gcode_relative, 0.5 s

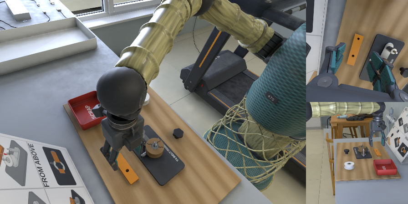R 907 33 934, 0 -1 -100, -97 -24 0, 66. Camera 980 260 1397, -36 -58 -73, -90 43 10

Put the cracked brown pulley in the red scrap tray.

G91 G1 X-87.1 Y2.6 Z12.5 A0.1 B-0.4 C-0.1 S74.2
